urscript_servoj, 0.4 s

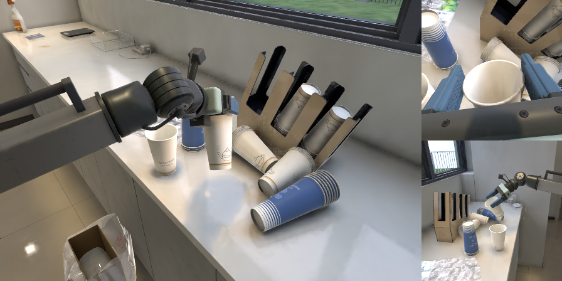R joints -34 101 118 161 37 -55 118, 749 602 225, 29 79 -54, 95 -18 25, 79. Camera 800 2 536, -9 83 -55, 99 10 -2
servoj([-0.5948, 1.7548, 0.118, 0.161, 0.6425, -0.9594, 2.0661])
rq_move(42)

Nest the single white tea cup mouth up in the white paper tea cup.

servoj([-0.6069, 1.7299, 0.095, 0.137, 1.1757, -0.8625, 1.8740])
rq_move(43)
